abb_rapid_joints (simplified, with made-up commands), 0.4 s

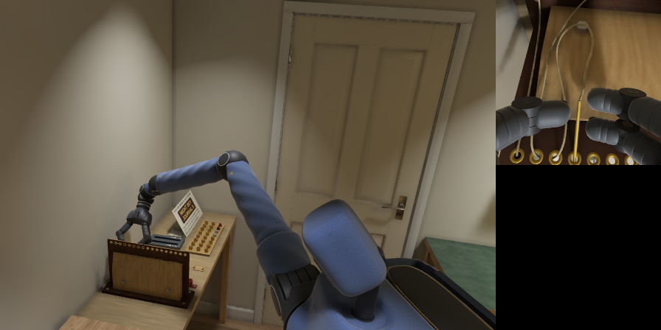R joints -13 110 -35 64 -12 81 -45, 532 -946 183, 30 65 -70, -91 42 0, 14, tips 0 -19 158, 15 17 160, -15 18 160. Torso joints 646. Base. Camera 442 475 1073, -26 -91 -33, -97 25 7
MoveAbsJ [-13.4,110.5,-34.6,63.6,-11.7,81.0,-45.1], v10, fine, tool0;
g_MoveTo 13.7;
Set_thumb [0.0,-18.8,158.5];
Set_index [15.2,17.0,159.9];
Set_middle [-15.2,17.8,160.3];
Set_torso [646.1];
Set_base [0.0,0.0,0.0];

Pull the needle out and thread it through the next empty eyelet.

MoveAbsJ [-14.9,110.7,-34.7,62.9,-11.1,80.5,-45.5], v40, fine, tool0;
Set_thumb [0.0,-18.4,158.6];
Set_index [15.2,16.9,160.0];
Set_middle [-15.2,17.6,160.3];
